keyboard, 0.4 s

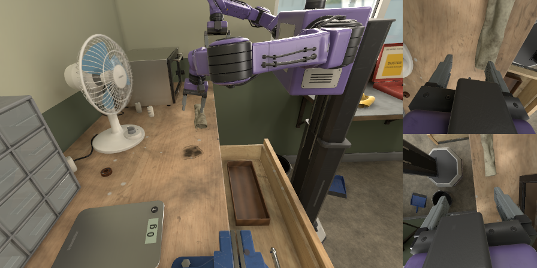R 71 149 1030, -1 93 -37, -100 -3 -4, 94. L -56 345 778, -20 98 9, 98 20 2, 68. Base. Camera 592, -3 53 85, 100 5 0

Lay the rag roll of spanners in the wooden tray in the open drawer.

L> d29 f12 w65 k3 q2 l9
